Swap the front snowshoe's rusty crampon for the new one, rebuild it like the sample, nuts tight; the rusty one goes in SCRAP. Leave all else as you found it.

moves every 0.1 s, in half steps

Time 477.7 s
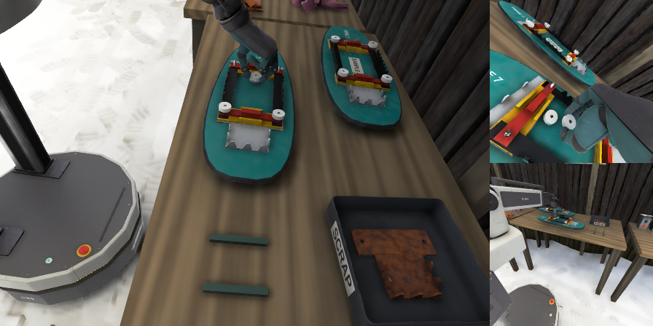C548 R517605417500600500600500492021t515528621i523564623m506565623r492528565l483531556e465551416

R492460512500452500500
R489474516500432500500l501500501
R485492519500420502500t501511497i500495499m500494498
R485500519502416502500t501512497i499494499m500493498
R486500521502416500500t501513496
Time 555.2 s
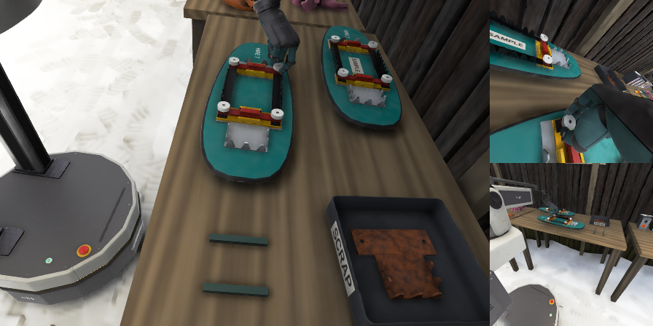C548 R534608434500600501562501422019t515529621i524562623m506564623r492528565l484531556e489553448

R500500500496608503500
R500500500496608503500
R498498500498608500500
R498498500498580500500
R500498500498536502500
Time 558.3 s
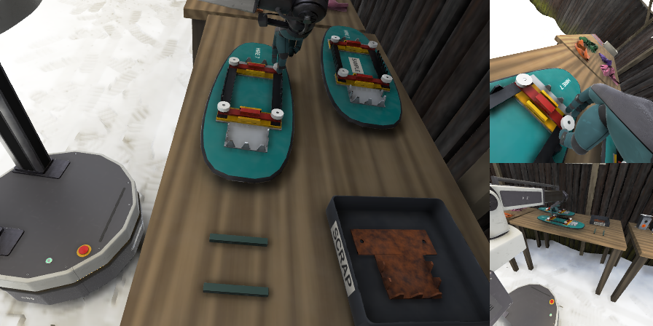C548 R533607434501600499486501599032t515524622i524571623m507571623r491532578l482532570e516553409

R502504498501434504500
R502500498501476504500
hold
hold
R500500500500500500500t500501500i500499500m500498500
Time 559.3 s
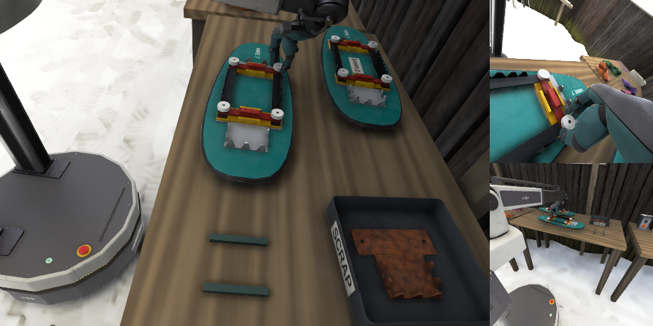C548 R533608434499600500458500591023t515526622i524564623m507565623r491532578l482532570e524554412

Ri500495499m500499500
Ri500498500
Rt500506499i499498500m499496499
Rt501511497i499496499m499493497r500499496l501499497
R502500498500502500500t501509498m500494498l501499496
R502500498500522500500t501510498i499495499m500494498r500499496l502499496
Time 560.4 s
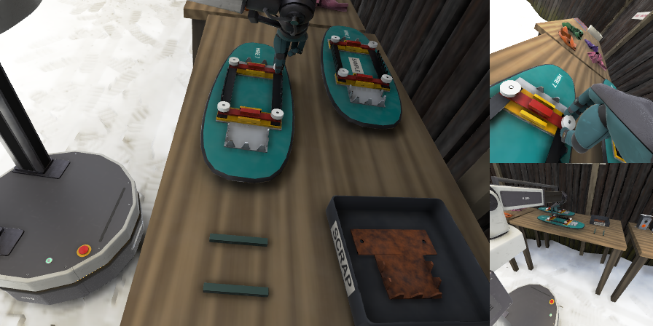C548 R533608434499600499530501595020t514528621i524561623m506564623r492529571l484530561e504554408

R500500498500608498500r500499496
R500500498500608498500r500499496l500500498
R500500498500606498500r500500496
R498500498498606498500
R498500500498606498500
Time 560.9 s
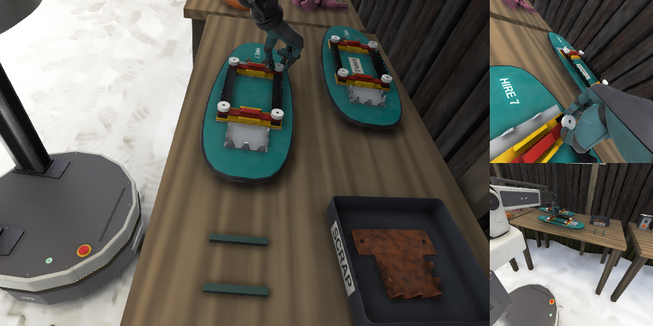C548 R533608434499600500597501525019t514529621i524562623m507564623r492529566l483530557e483553423

R500500500498604498500t503511497r500500497l501501500
R500500500498604498500
R500500498498606500500
R500500498498608500500
R500500500498608500500
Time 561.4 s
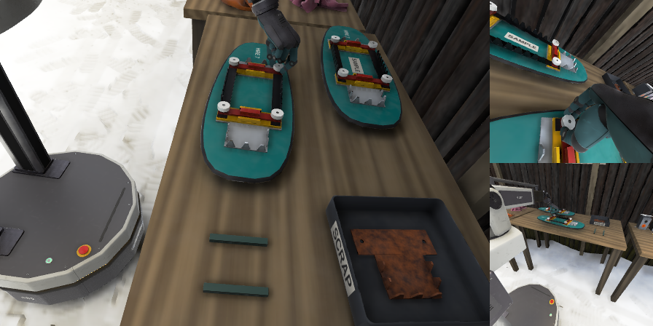C548 R533608434499600501580501440019t515529621i524562623m507564623r492529564l483531556e487553445

R500498500498608500500
R500498500496608503500
R500500500498608502500
R500498500498604502500
R500498502498570502500
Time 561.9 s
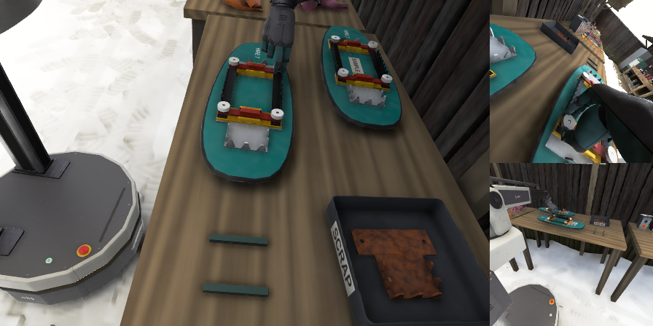C548 R533608433501600501491501400019t516529622i524562623m507564623r492528564l483531556e510554456

R500498502498528502500
hold
hold
Rt501510497i498494499m499491497
Rt500504499i499497500m499496499r500500499
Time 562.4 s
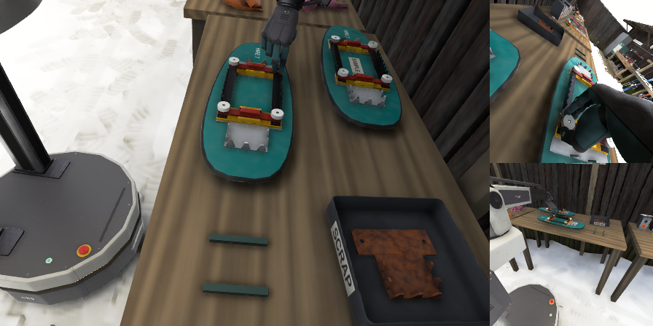C548 R533608433500600499470499405020t516529622i524562623m507564623r492528564l483531556e514554456

R500496502t500499500i500500499m500501500r499500500l499500500
R500494502500494500500i501500500r499500500l499500500
R500494502500478500500t500499500i500501500r500500499l501500500
R500494500500458502500t500499500m500500499r501500500l501500500
R500496500502430502500t500497500i500501499m500501499
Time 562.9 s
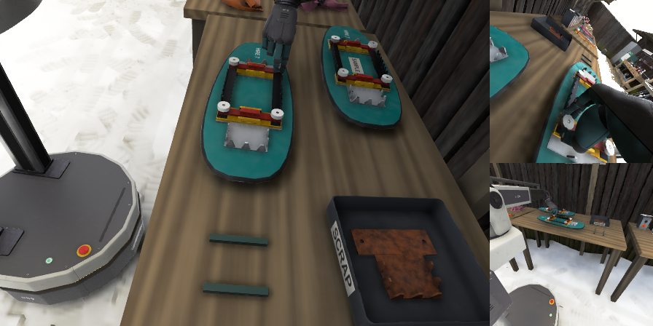C548 R534607434500600499481499402023t516527622i525565623m507566624r492528564l483531556e510553456

R500498500502406500500t500496500i500504499m500504499
R498498500500394498500t500497500
R498498498500392498500t500499500
R498500498502392500500i500502500m500503500r499500503l500500502
R500500498502392500500m500501500r499499505l500500508
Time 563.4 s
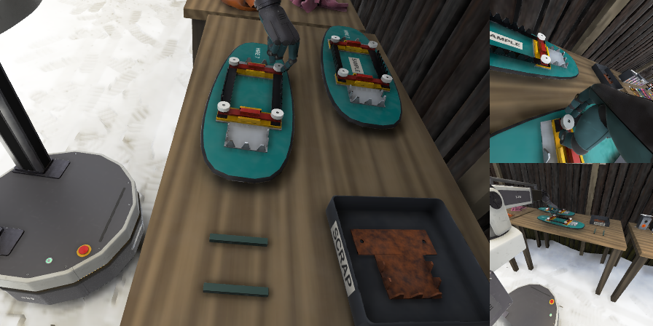C548 R533607434499600500567501426031t515524622i524569622m507570623r493528565l483531556e487552446

R500500498502394498500i499502500m499500500r499502509l499501511
R499500496502396498500i499501500r500501506l499500506
R499500496502396500500r500501504l500500503
R501498496504398499500r500501503l500501502
R501498496504396499500r499502504l500501506
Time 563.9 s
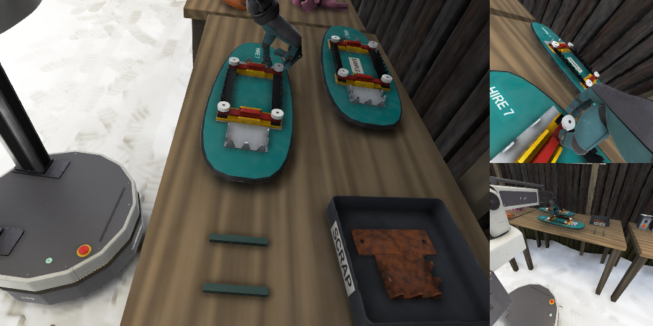C548 R533607434499600499597501525032t515524622i524571623m506571623r492530575l482531565e483552424

R501498496504392499500
R502498498504392501500
R502498498502392502500
R502500498502392502500
R502502498503390504500
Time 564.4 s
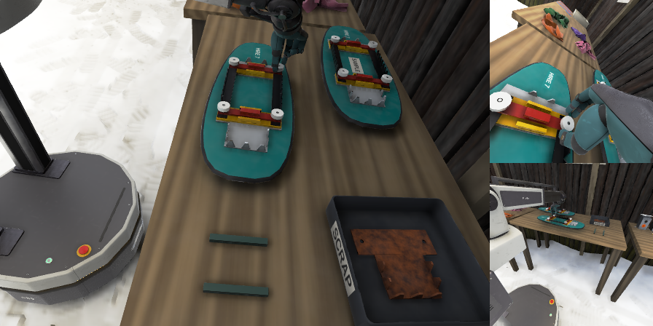C548 R533607434500600499539501592032t515524622i524571623m506571623r491531579l482532570e503553409

R501504496503392504500
R501506496503396504500
R502504498501428504500
R502502498500472502500
R500500498500494502500
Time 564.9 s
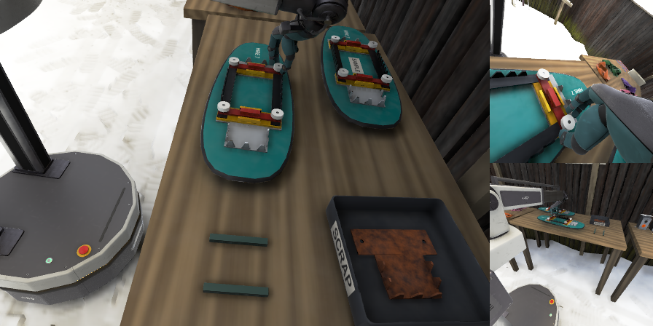C548 R533608434500600500458500591032t515524622i524571623m506571623r491532579l482532570e523554411

hold
Ri500501500m500499500
Rt500504500i500498500m500496500
Ri500497500m500495500
Rt500504500m500495500
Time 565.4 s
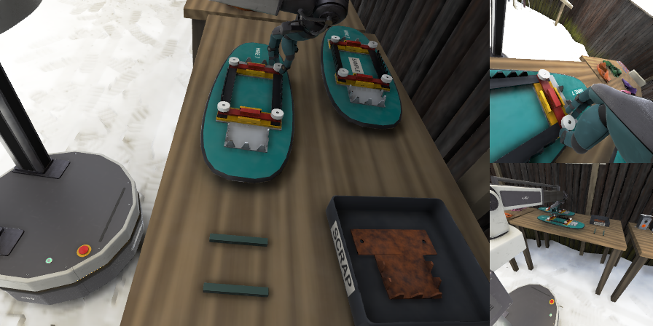C548 R533608434499600500457500590027t516526622i524569623m506568623r491532579l482532570e524554412

Rt499499500i500497500m500495500
Rm500495500
Ri500497500m500499500
Ri500497500
hold
Ri500497500
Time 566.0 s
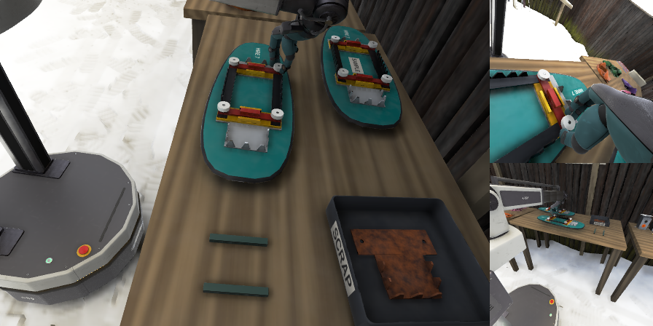C548 R533608434499600500457500590024t515525622i524564623m506565623r491532579l482532570e524554412

Ri500497500
Ri500497500
Rt500501500i500501500m500499499
Rt501506499i500499500m500496499r500499498l501500499
R502500498500502500500t501507499i499498500r501499496l501499497
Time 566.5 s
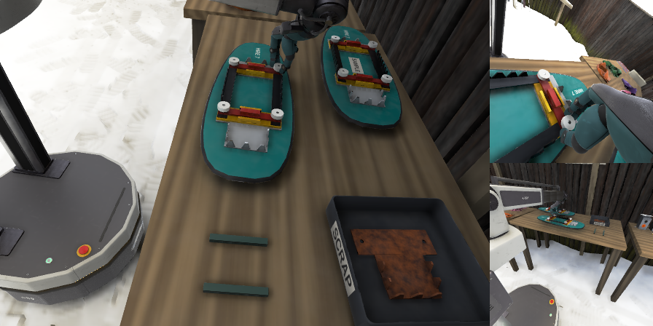C548 R533608434499600500458500591022t515527622i524563623m506564623r491531578l482532569e524554412

R502498498500520500500t501507498l502499496
R502498498500546500500t500507498i499497499m500495498r500499496l502499496
R502500498500572500500t500508498i500496499m500493498r500499496l501499496
R500500498500594498500i500495499m500493497r500499496l501499496
R500498498500604498500t500508498r500499496l501499496
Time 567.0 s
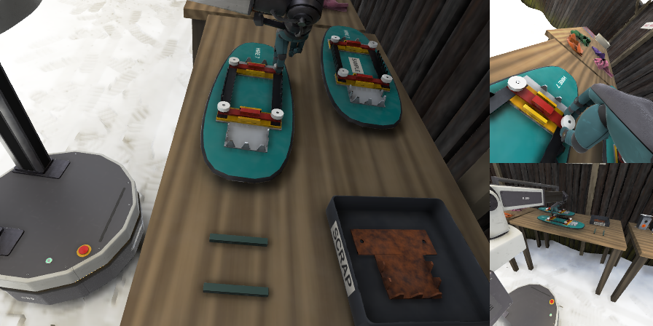C548 R533608434499600500508500600020t515528621i524563623m507564623r492530573l483530563e511554408

R500500500500606498500t501510497i499495499m499492497r500499496l501500497
R500500500500606498500t502511497i499494499r500499496
R500500498500606498500t502512497r500499496l500501498
R500500498498606498500r500499496
R500500500498606500500m500491496r500500496l500501498
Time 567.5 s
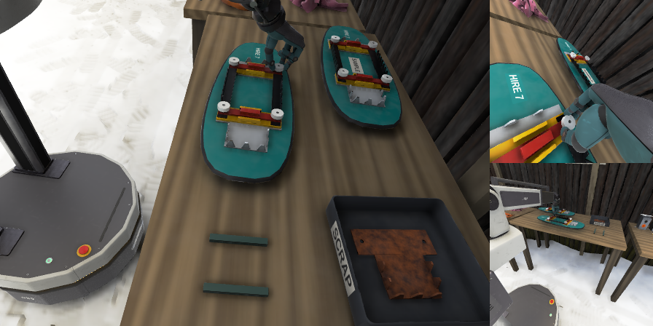C548 R533608434498600500593501536019t515529622i524562623m506564623r492528567l484531558e486553418

R500500500498606498500
R498500500498602498500
R498500500498602498500r500500497
R500500500496606501500
R500498498496608501500
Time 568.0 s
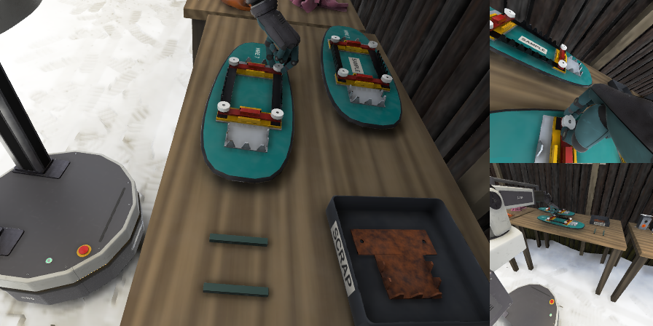C548 R533608434499600501581501442019t514529622i524562623m507565623r492528565l483531557e483553440

R500498498496608501500
R500498500498608500500
R502498500498606502500
R500498500498608502500
R500498500498606502500
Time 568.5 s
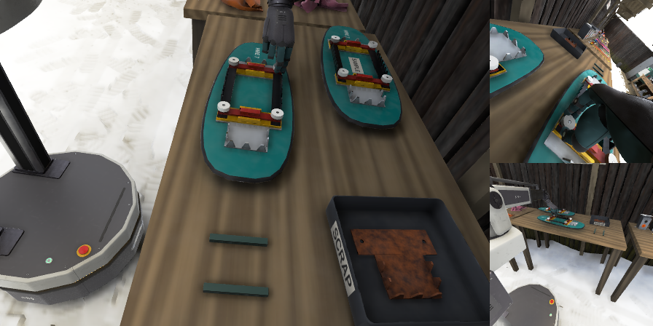C548 R533608433501600501503501400019t514529622i524562623m507565623r492528565l483531557e504554455

R500498500499574504500
R500498502499532504500t503511496
hold
hold
Rt502510497m499491497
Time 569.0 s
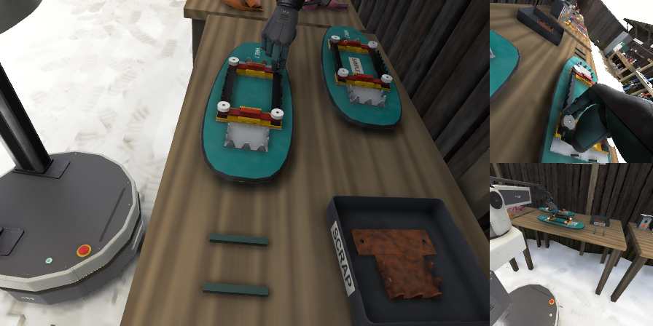C548 R533608433500600500469500405019t515529621i524562623m507565623r492528565l483531557e514554456

R500498502500498502500t501504499i499498500m499496499r500500499
R500496502t499500500i500501500m500501500r500500501l499500500
R500494502500494502500t500499500r499500500l500500499
R500492500500478502500t500499500r500500499l501500500
R498492500500458500500t500499500i499500500m500500499r500500499l501500500
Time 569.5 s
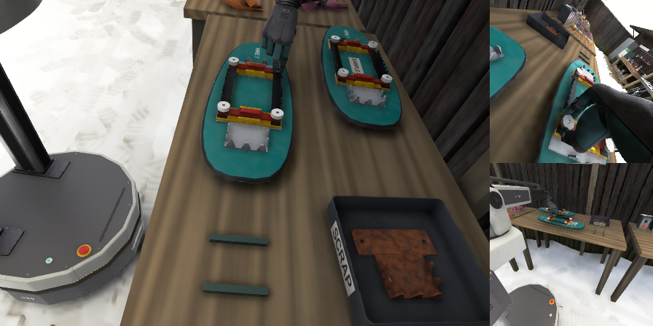C548 R534607434499600500481500402023t515528622i524564623m507567623r492528565l483531556e512553456

R498494500500430500500t500498500i500501500m500501499
R500498500500406500500t500495500i500505500m500505500r500500502l500500502
R500500500500394500500t500496500i500508499r500501506l499500505
R498500498500390500500t500498500l499500510
R498500498502390500500i499502499r499502508l499501507
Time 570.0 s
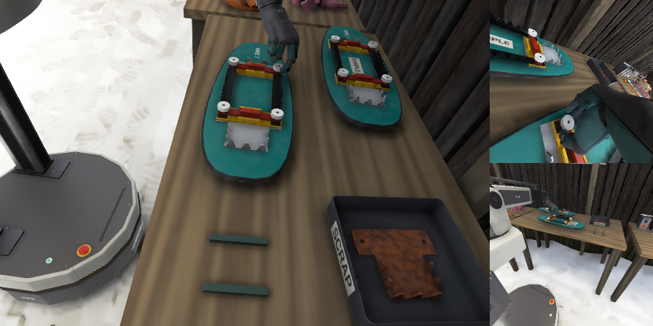C548 R533607434498600500567501426033t515524621i524573623m507572623r492529571l482531563e491553449

R498500498502392500500r499502507l500501505
R500500498502392498500l500502504
R499498496502392498500m500499500r500501503l500501505
R499498496502394500500
R501498496502396500500l500500503
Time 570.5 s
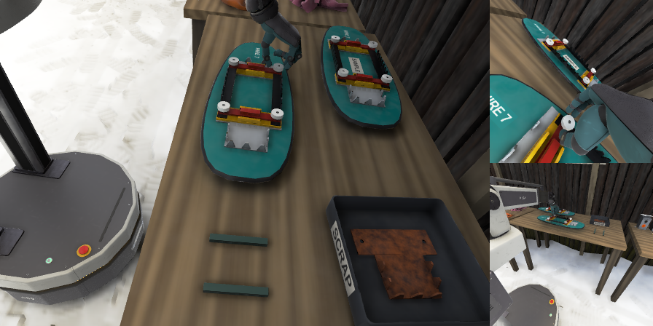C548 R533607434498600499598502517032t515524621i523571623m507571623r491531578l482532569e481552428

R501500496504394499500
R501500496504392499500
R502498498504390499500
R502498498502390502500
R501500496502390502500
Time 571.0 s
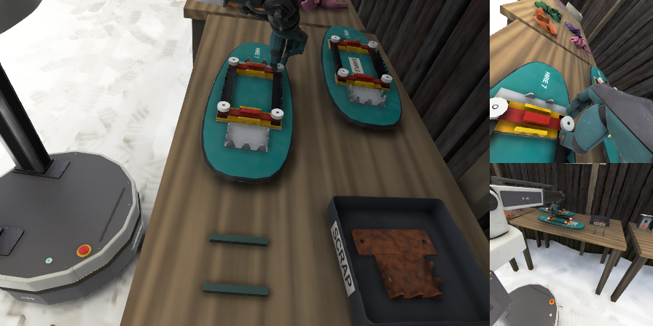C548 R533607434500600499546501589032t515524621i523571623m507571623r492531578l482532570e499552410

R501502496502390502500
R501504496503390504500
R504506497501396504500
R504504497500434502500
R502500500500476502500
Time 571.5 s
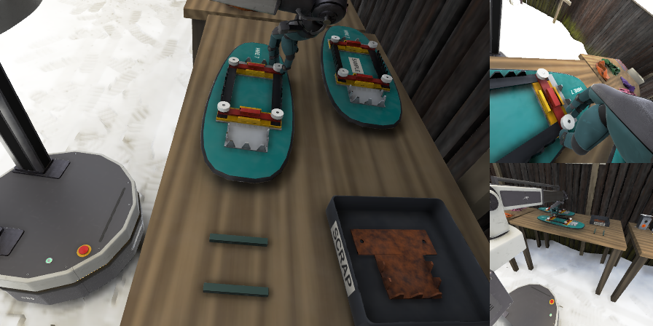C548 R533608434500600500460501591032t515524621i523571623m507571623r492531578l482532570e523554411

R500500498500494502500
R500500498
hold
Ri500501501m500498500
Rt500504500i500498500m500495500
Ri500496500m500495500
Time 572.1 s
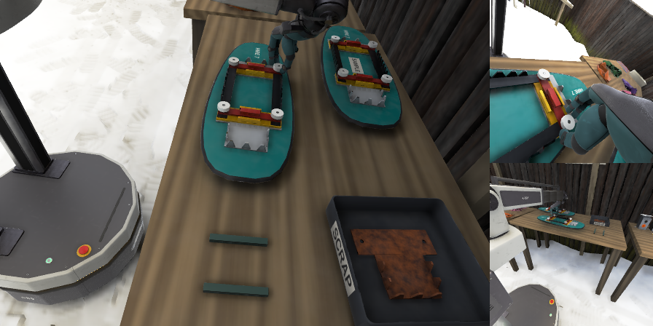C548 R533608434500600500457500590031t515525621i523572623m507569623r492531578l482532570e524554412

Ri500493500m500495500
Rt500503500i500495500m500495500
Rt500499501i500495500m500499500
Ri500494499
Rt500499500
Rt500504499i500498500m499497499
Rt501510497i499497499m499494498r500499497l501500498
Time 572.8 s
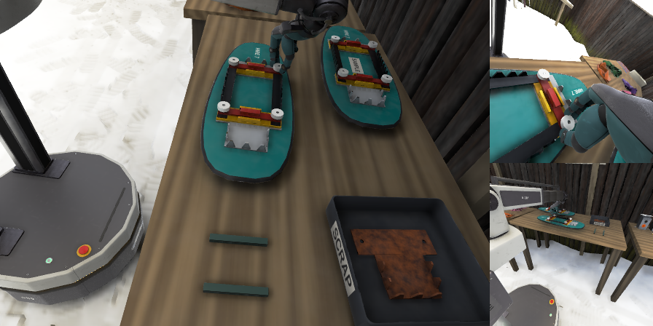C548 R533608434500600500457500590023t515526622i524563623m507565623r492531578l482532570e524554412

R500500498500504500500t501512497i499495499m499493498r500499496l501499496
R500498498500524500500t501512497i499494499m500493498r500499496l502499496
R499498496502548500500t501513496i499493498m500492497r500499496l502499496
R499500496500574500500r500499496l502500496
R500500498500596500500t502514495i499492498m500490496r500499496l501499496
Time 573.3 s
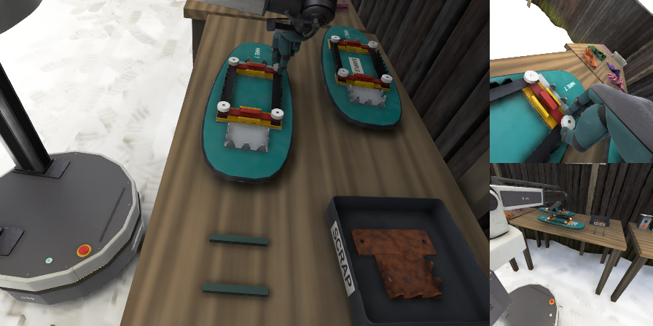C548 R533608434499600500491500600020t514529622i523563623m506564623r492530573l484531564e515554408

R500498498500606500500t502516495i499491498m499489496r500499496l501499496
R500498498500606500500t503518494i499490498r500499496l500499496
R500500500500606498500m499488495r500499496
R498500500498608498500r500499496
R498500498498608498500r500500496l500501499
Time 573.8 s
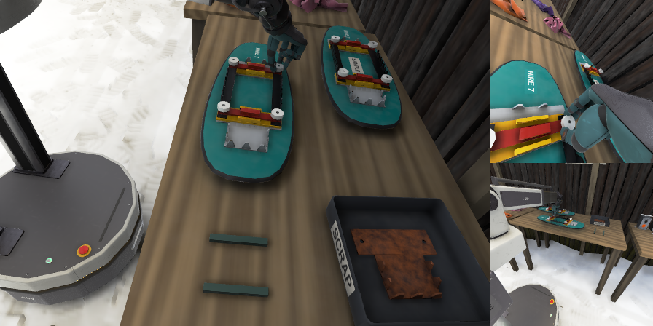C548 R533608434498600500580501561019t514529622i524561623m506564623r492528568l484530559e489553415

R500500498498606498500
R498500498498604498500
R498500498498602498500r500500497l500500499
R500498500498604500500
R500498500498606500500
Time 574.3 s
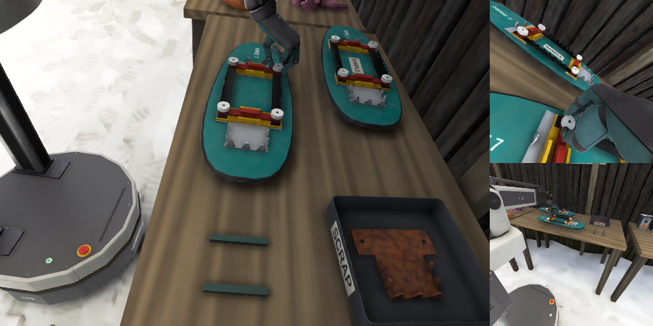C548 R533608434499600501597501477019t515529622i524561623m506564623r492528565l483531557e482553436

R500498498496608499500
R500498498496608501500
R502498500498608500500
R502498500498608500500
R500498500498608502500
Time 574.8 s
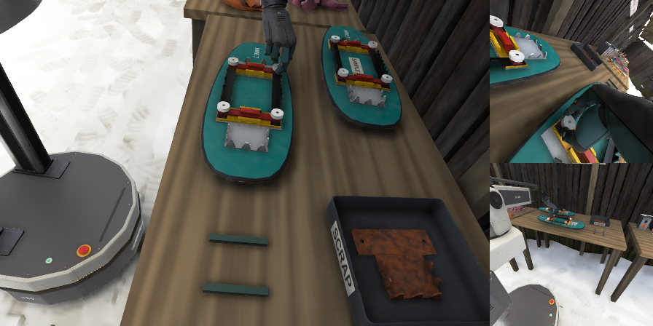C548 R533608433501600501521501402018t514529622i524561623m506564623r492528564l483531556e499554454

R500498500498606502500
R500498500498572502500
R500498500498528502500t506518494i497492498r500501498
R500498500500506502500
hold
